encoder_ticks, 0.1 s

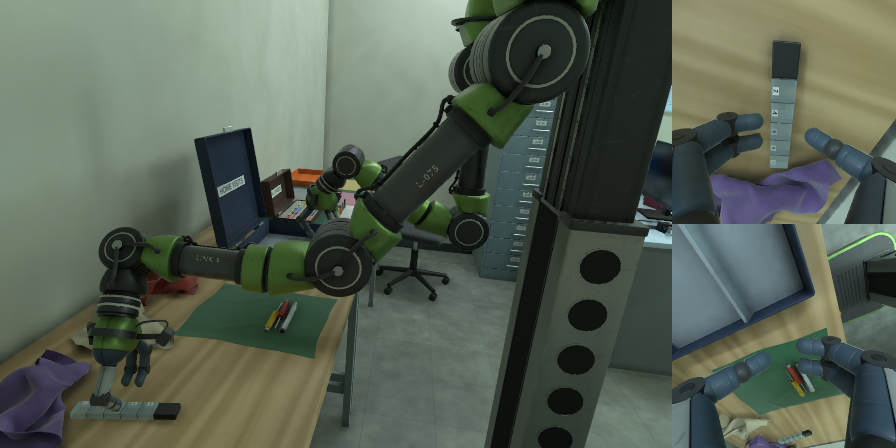R joints -3 -10 132 -10 -83 -158, 441 -208 954, 3 10 -99, -94 33 0, 24, tips 0 -21 129, 12 20 131, -12 20 131. L joints 6 31 61 -40 -95 -88, 638 346 857, 0 0 -100, -18 98 0, 40, tips 0 29 130, 12 -28 131, -12 -28 131. Torso joints 663. Base. Camera 219 847 1356, 15 -94 -31, -98 -18 5
2016,1938,3544,1936,1107,254,24,0,-21,129,12,20,131,-12,20,131,2112,2405,2743,1592,970,1050,40,0,29,130,12,-28,131,-12,-28,131,663,0,0,2048

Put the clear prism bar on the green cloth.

2016,1938,3544,1936,1107,254,24,0,-21,129,12,20,131,-12,20,131,2112,2411,2712,1594,985,1070,40,0,30,130,12,-28,131,-12,-28,131,663,0,0,2048
